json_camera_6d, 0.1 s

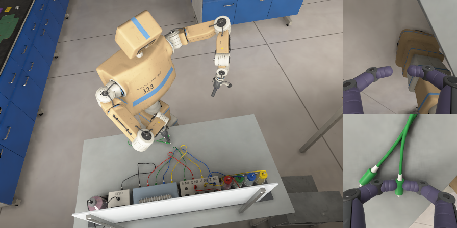R -31 162 1479, 21 49 84, -43 -73 53, 6, tips 0 -12 129, 0 11 130. L 294 -146 1445, -3 51 86, -44 77 -47, 21, tips 0 19 130, 0 -19 131. Base. Camera 1312, -9 -55 -83
{"right": {"position": [-0.031, 0.162, 1.479], "rotation": [-0.876, 0.479, -0.056, -0.432, -0.728, 0.532], "gripper": 0.006, "thumb": [0.000, -0.012, 0.129], "index": [0.000, 0.011, 0.130]}, "left": {"position": [0.294, -0.146, 1.445], "rotation": [0.900, 0.390, -0.196, -0.435, 0.768, -0.470], "gripper": 0.021, "thumb": [0.000, 0.019, 0.130], "index": [0.000, -0.019, 0.131]}, "base": [0.000, 0.000, 0.000]}

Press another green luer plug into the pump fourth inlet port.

{"right": {"position": [-0.033, 0.146, 1.454], "rotation": [-0.874, 0.482, -0.062, -0.441, -0.734, 0.516], "gripper": 0.000, "thumb": [0.000, 0.006, 0.116], "index": [0.000, -0.017, 0.107]}, "left": {"position": [0.294, -0.146, 1.445], "rotation": [0.900, 0.390, -0.195, -0.435, 0.768, -0.469], "gripper": 0.022, "thumb": [0.000, 0.020, 0.130], "index": [0.000, -0.019, 0.131]}, "base": [0.000, 0.000, 0.001]}
